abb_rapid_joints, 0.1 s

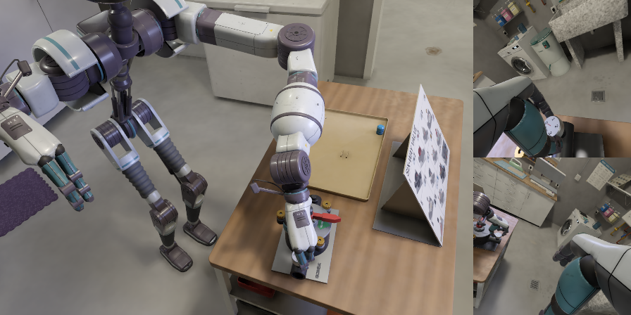R joints 104 94 -43 126 -88 87 -146, 496 -455 1293, 0 0 -100, 100 0 0, 119, tips 21 -14 152, 30 130 154, 6 130 155. L joints 109 18 -100 81 64 -46 37, 836 -127 899, 1 1 -100, -80 60 0, 21, tips 22 -30 153, 22 -88 155, 9 -54 81. Torso joints 464. Base. Camera 1124 -569 1795, -52 49 -69, 76 64 -12
T_ROB_R: MoveAbsJ [103.7,94.2,-42.8,126.4,-87.9,87.5,-146.4], vmax, fine, tool0;
T_ROB_R: g_MoveTo 119.0;
T_ROB_R: Set_thumb [21.3,-13.6,151.9];
T_ROB_R: Set_index [29.9,129.6,153.6];
T_ROB_R: Set_middle [5.8,130.3,154.5];
T_ROB_L: MoveAbsJ [109.1,18.1,-99.7,80.5,64.3,-46.3,36.8], vmax, fine, tool0;
T_ROB_L: g_MoveTo 21.2;
T_ROB_L: Set_thumb [21.6,-29.7,152.8];
T_ROB_L: Set_index [22.1,-88.3,154.6];
T_ROB_L: Set_middle [8.9,-54.3,81.4];
Set_torso [464.4];
Set_base [0.0,0.0,0.0];

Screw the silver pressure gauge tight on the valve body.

T_ROB_R: MoveAbsJ [103.7,94.2,-42.7,126.4,-87.9,87.6,-146.4], vmax, fine, tool0;
T_ROB_L: MoveAbsJ [108.3,18.6,-98.0,76.5,81.0,-41.7,9.0], vmax, fine, tool0;
T_ROB_L: g_MoveTo 6.4;
T_ROB_L: Set_thumb [22.4,-42.0,150.2];
T_ROB_L: Set_index [24.1,-74.0,151.7];
T_ROB_L: Set_middle [8.8,-54.3,79.4];
Set_base [-0.1,0.1,0.0];
